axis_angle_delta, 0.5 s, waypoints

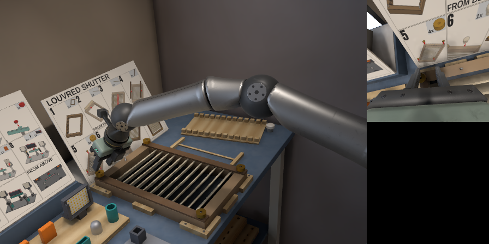R 869 85 873, 56 2 -83, -15 -98 -13, 39. Base. Camera 117 687 1459, 52 -72 -45, -83 -55 -8

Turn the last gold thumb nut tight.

position: -1.3 1.1 -0.6; rotation: -0.13 0.09 0.99 4.2; gripper: 3.8
base: 0.0 0.0 0.0
